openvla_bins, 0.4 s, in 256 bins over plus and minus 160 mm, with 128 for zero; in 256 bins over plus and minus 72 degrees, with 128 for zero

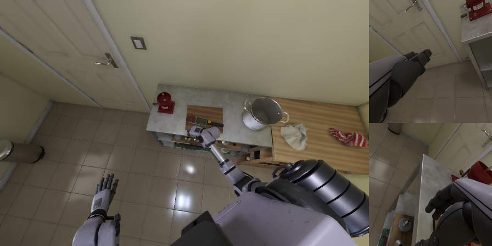R 69 102 928, 0 37 93, -88 -45 18, 48, tips 15 15 126, 23 81 127, 5 76 127, -11 38 73, -27 37 62. L -363 376 649, 0 36 93, 40 86 -33, 28, tips 55 -104 74, 30 -143 97, 5 -150 106, -20 -144 97, -44 -120 89. Base. Head -32 69. Camera 1005, 0 -36 -93

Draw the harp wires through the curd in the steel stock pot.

128 128 128 128 128 128 255 128 114 126 129 141 126 128 145 127 125 176 155 119 176 156 128 128 128 128 128 128 74 128 128 128 128 128 128 128 128 128 128 128 128 128 128 128 128 128 128 128 128
